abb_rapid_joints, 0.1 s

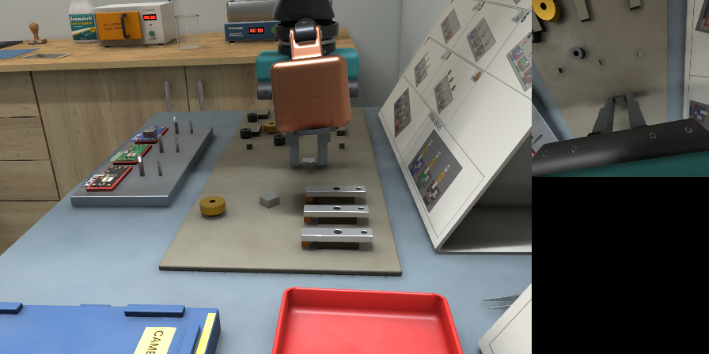R joints 5 24 78 0 77 98, 890 -72 21, 0 0 -100, 97 -22 0, 22. Camera 769 -625 230, 11 92 -38, 99 -14 -5
MoveAbsJ [5.0,24.1,78.4,0.1,77.4,97.9], vmax, fine, tool0;
g_MoveTo 22.5;

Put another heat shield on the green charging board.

MoveAbsJ [5.0,24.1,78.4,0.1,77.4,98.0], vmax, fine, tool0;
g_MoveTo 19.5;
